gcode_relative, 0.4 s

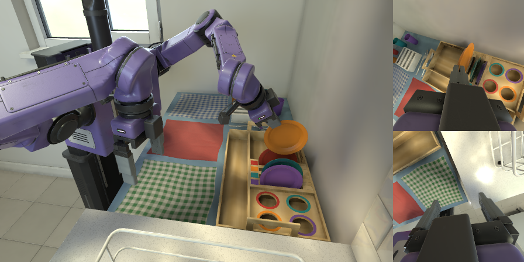R 348 -260 1066, 0 0 -100, 0 -100 0, 94. L 573 35 1054, 41 55 -73, 45 -81 -36, 3. Base. Camera 621 -588 1405, -35 77 -54, 92 40 -2

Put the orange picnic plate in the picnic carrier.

T2 G91 G1 X0.1 Y0.4 Z-1.9 A0.0 B0.0 C0.0 S0.0
